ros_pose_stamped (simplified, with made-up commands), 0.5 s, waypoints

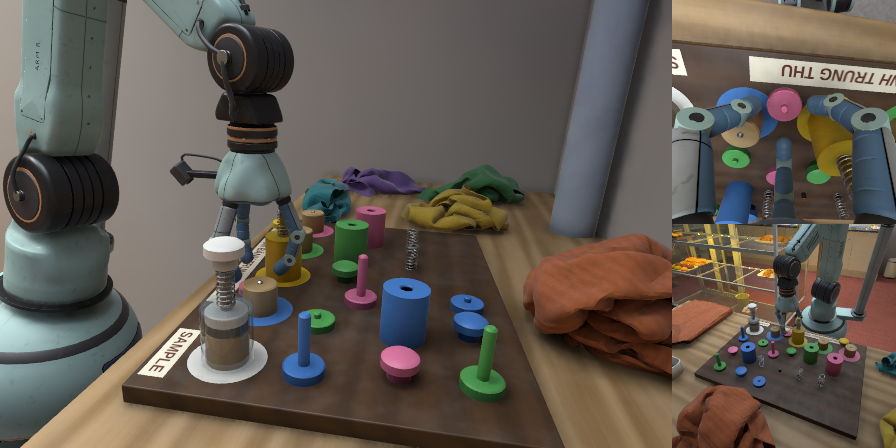R 279 -140 62, 0 1 -100, 57 82 1, 50, tips 0 -33 147, 29 17 146, -29 17 146. Base. Camera 368 -687 297, 3 95 -31, 100 -2 4
pose: {position: {x: 0.2794, y: -0.1401, z: 0.0618}, orientation: {x: -0.298, y: -0.954, z: -0.004, w: 0.004}}
gripper: {position: 0.0503}
thumb: {thumb_x: 0.0000, thumb_y: -0.0329, thumb_z: 0.1467}
index: {index_x: 0.0288, index_y: 0.0167, index_z: 0.1464}
middle: {middle_x: -0.0287, middle_y: 0.0167, middle_z: 0.1465}
base: {forward: 0.0000, left: 0.0000, turn_left: 0.000}

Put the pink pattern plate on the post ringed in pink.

pose: {position: {x: 0.2791, y: -0.1390, z: 0.0452}, orientation: {x: -0.299, y: -0.954, z: -0.003, w: 0.003}}
gripper: {position: 0.0504}
thumb: {thumb_x: 0.0000, thumb_y: -0.0330, thumb_z: 0.1467}
index: {index_x: 0.0289, index_y: 0.0168, index_z: 0.1464}
middle: {middle_x: -0.0288, middle_y: 0.0168, middle_z: 0.1464}
base: {forward: -0.0001, left: 0.0000, turn_left: 0.000}
